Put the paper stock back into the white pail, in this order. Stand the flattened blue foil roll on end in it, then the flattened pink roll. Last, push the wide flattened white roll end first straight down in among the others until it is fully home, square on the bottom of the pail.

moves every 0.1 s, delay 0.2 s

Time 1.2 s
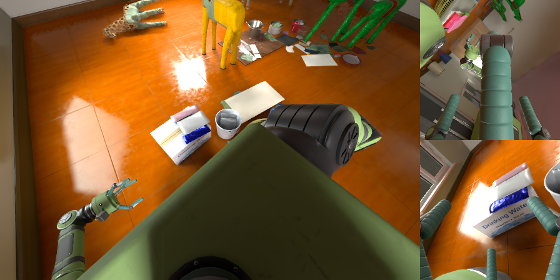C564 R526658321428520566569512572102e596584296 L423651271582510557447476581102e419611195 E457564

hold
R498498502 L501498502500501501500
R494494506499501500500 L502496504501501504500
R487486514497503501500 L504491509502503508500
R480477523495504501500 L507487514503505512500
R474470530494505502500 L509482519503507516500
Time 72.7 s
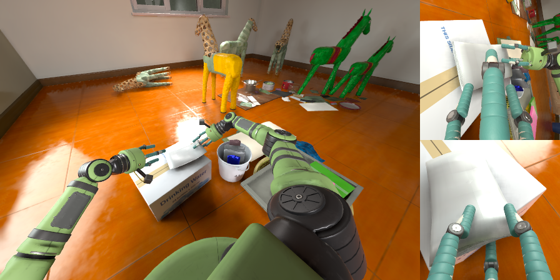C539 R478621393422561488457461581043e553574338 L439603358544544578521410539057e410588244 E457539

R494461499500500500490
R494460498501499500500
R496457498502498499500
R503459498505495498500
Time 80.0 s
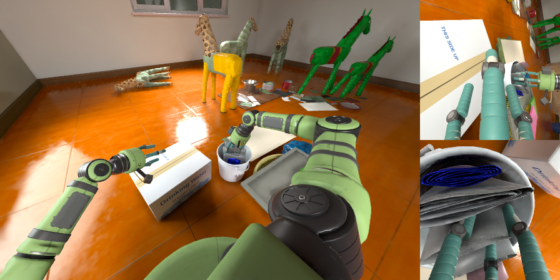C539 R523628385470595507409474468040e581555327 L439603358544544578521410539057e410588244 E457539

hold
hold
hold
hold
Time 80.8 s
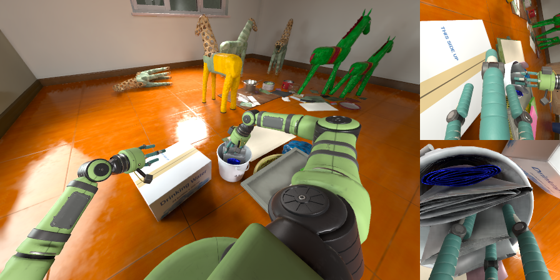C539 R523628385470595507409474468040e581555327 L439603358544544578521410539057e410588244 E457539

hold
R501496499
R501491499
R502482499
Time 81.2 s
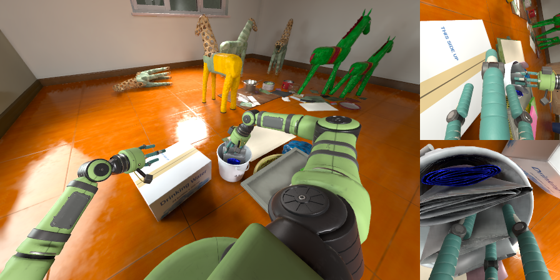C539 R523628385470595507409474468040e581555327 L439603358544544578521410539057e410588244 E457539

R503473499500500500503
R504463497
R504458493500500500519
R504458482
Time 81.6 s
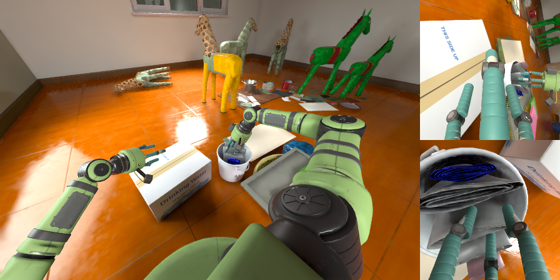C539 R524622384470595507409474468042e582553325 L439603358544544578521410539057e410588244 E457539

R503462471500500500530e519487481
R503469461e521488476
R502476458500500500521
R502485464
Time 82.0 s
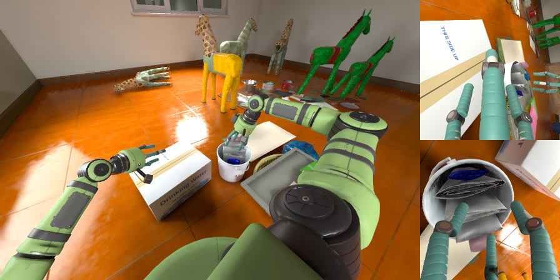C539 R525607378470595508409474468071e587549320 L439603358544544578521410538057e410588244 E457539

R501490475
R500495487
hold
hold
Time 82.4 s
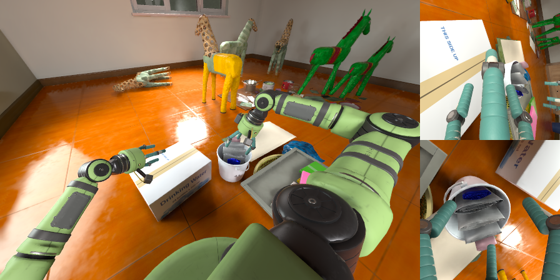C539 R526600366470595509409475468092e593545312 L439603358544544578521410538057e410588244 E457539

hold
hold
hold
hold
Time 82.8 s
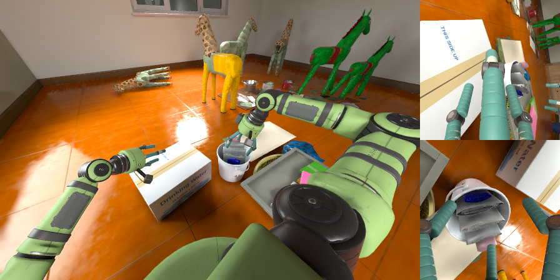C539 R526599364470595508409474468092e594545312 L439603358544544578521410539057e410588244 E457539

hold
hold
hold
hold
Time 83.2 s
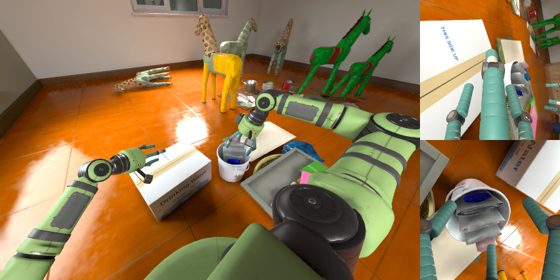C539 R526599364470595508409474468092e594545312 L439603358544544578521410539057e410588244 E457539

hold
hold
hold
hold
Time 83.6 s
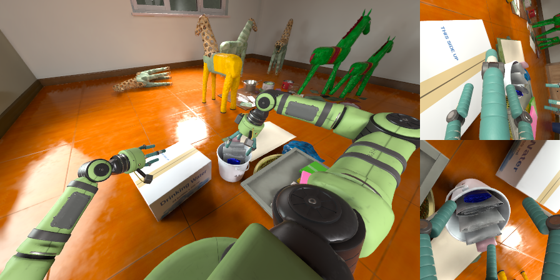C539 R526599364470595508409474468092e594545312 L439603358544544578521410539057e410588244 E457539

done
